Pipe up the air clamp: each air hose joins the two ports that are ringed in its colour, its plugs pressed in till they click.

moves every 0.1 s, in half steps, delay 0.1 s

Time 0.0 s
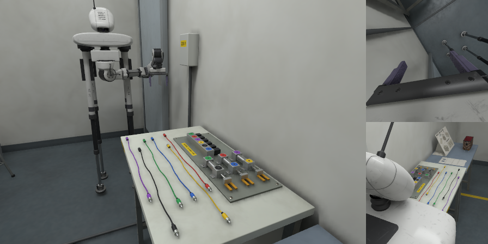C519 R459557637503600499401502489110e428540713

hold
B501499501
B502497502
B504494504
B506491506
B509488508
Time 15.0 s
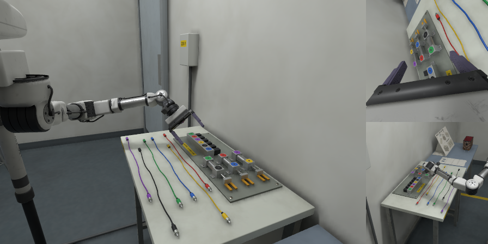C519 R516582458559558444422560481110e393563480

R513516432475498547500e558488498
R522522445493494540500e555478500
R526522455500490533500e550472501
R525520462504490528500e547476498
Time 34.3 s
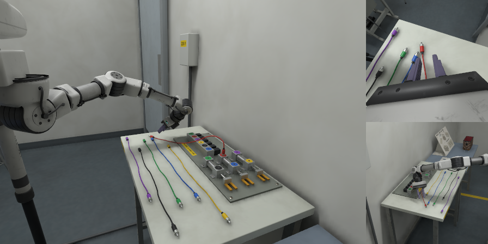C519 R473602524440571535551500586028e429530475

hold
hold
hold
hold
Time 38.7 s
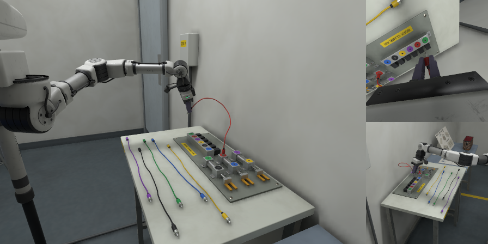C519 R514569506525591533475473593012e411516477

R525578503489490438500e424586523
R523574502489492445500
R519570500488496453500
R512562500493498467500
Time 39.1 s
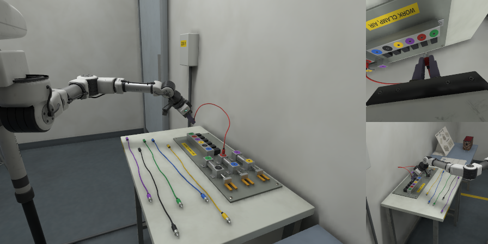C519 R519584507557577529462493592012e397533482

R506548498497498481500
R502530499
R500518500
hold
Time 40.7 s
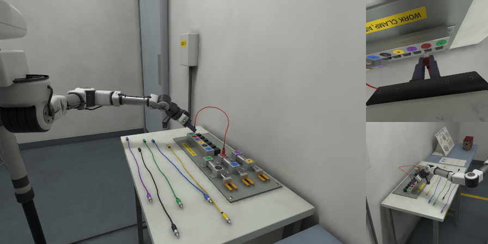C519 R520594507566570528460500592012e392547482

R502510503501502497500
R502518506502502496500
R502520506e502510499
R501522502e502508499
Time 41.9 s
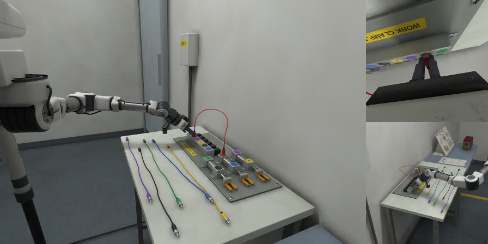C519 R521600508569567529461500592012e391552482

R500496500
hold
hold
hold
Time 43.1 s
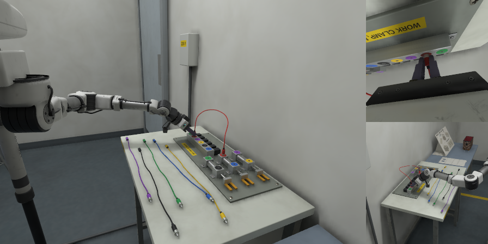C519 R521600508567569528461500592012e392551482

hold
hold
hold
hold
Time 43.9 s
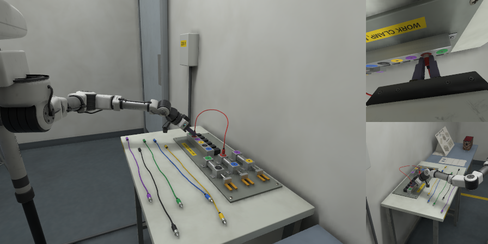C519 R521600508567569528461500592012e392551482

hold
hold
R500496500502500499516
hold
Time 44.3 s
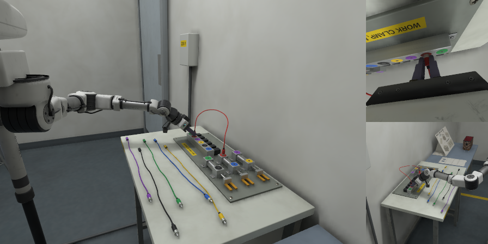C519 R521600508567569528461500592012e392551482

hold
hold
hold
hold
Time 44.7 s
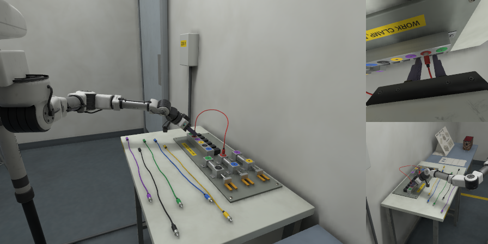C519 R521599508567568529461500592028e392551482

R496500498
R488490496
R477478491502500503500
R465468487507504507500e473460503
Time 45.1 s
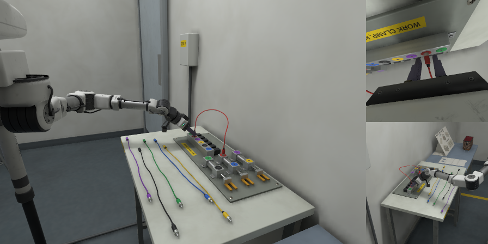C519 R519598508567568529461499592028e391551482

R459464484517508515500
R455466486526510526500
R459470484532514534500
R460478483533518540500
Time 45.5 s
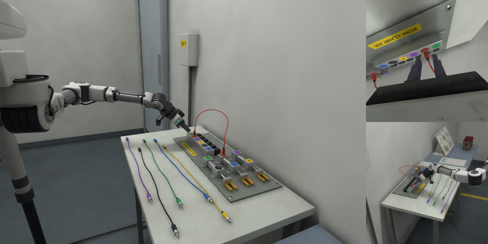C519 R511591505560572535467482593028e386541482

R462482482531522544500e520416494
R461482480530524547500e527414490
R459480481529526548500e525418486
R458482479526526548500e525428484
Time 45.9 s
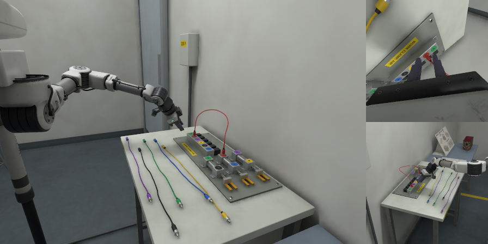C519 R503587501542579545492454589028e390524481

R459480481522528548500e522446486
R458480479520528549500e518470491
R461484477520530549500e516496499
R468492476518530550500e528498499
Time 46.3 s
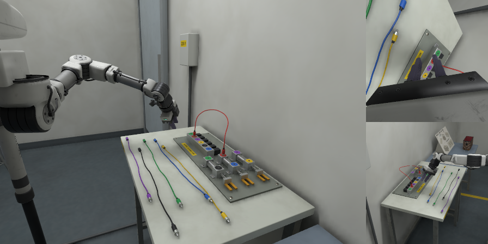C519 R494583496523583551526444578028e394513479

R474504479516530551500e541498497
R483518478515528552500e548510500
R490528478512528552500
R495534477510528553500
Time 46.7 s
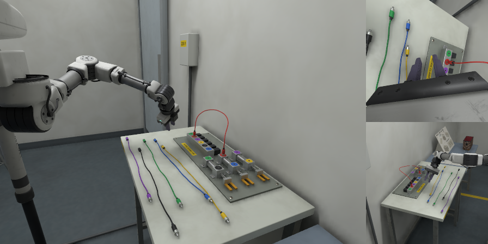C519 R490585491505581558561452563028e401514479

R494534480509526554500
R495536482504524554500
R495538489500520552500
R496542493499518546500
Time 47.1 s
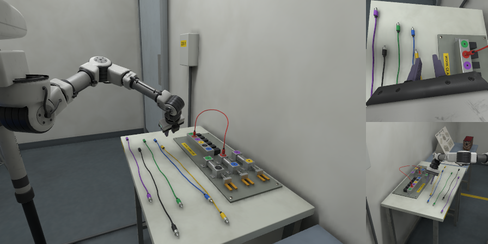C519 R489592488485577562585478548028e415515476

R496540498499514536500
R497536499499508524500
R497530499499504513500e523514495
R497520499
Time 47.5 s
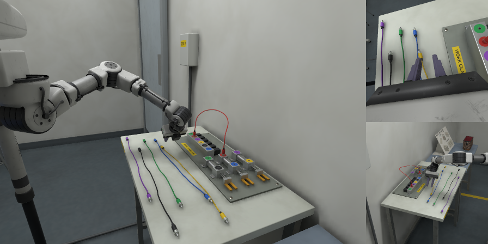C519 R488600487473572564591499541028e426519474

R500508500
R500504500500500500500
hold
hold
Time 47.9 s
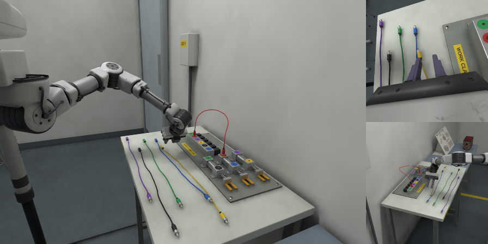C519 R488602487472572564592500540028e427520474

hold
hold
hold
hold
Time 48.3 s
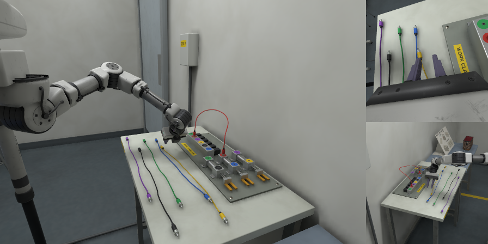C519 R488602487472572564592500540028e427520474

hold
hold
hold
hold
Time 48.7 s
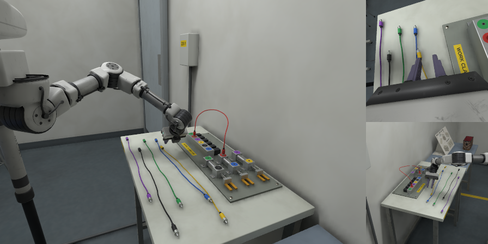C519 R488602487472572564592500540028e427520474

hold
hold
hold
hold
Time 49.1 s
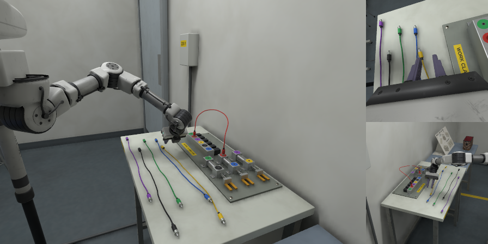C519 R488602487472572564592500540028e427520474

hold
R498502501500500500496
R488506500498496501500
R478510502497490499500
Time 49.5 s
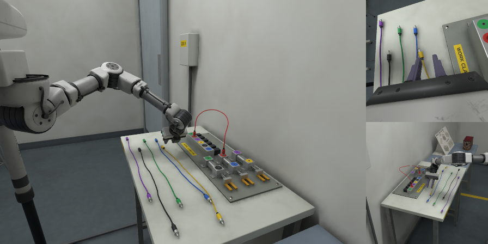C519 R488602487472572564592500540028e427520474

R465520508497484499500
R459528514497482499500
R464532518498488501500
R477528520
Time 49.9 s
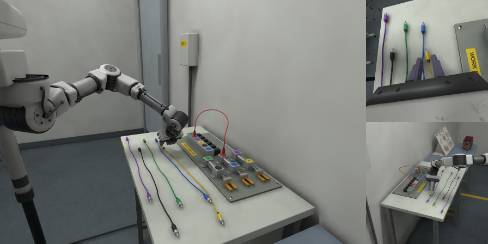C519 R481607489466573559587500550024e424523476

R488522515
R495514510
R505506508
R514502510
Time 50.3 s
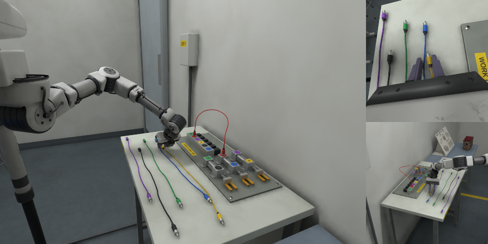C519 R478611492465573558586501550024e422525477

R521502510
R522502512
R514506507e516504495
R507508503e509500496
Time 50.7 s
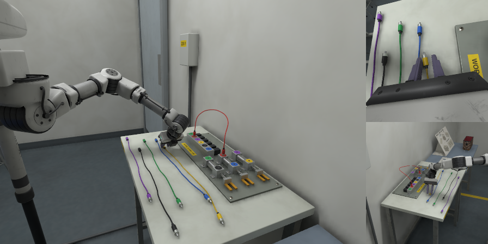C519 R482611495465573558586501550024e424527476

hold
R500502500
hold
R500500500500500500476
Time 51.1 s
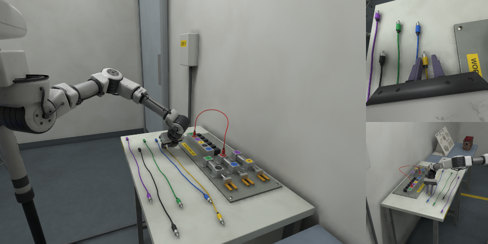C519 R483612495465573559586501550024e425527476

R500500500
hold
hold
hold
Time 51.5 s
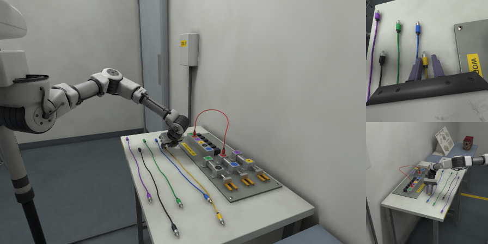C519 R483612495465573559586501550024e425527476

hold
hold
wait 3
R500492500501498497500
R501484502501498494500
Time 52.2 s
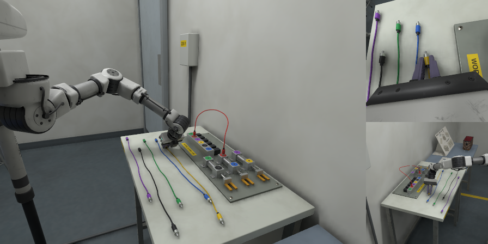C519 R483612495465573559586501550012e425527476

R506474501502496484500
R509466499504492476500
R518462498505486463500
R527462497505482456500
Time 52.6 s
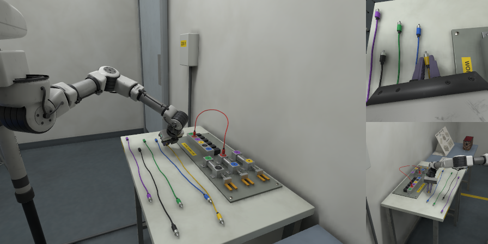C519 R483608495471576559584491553012e421524477

R534464494503480450500e462486508
R541466493501478447500e462490508
R544466491497476447500e465500508
R545466492495476448500e468508509
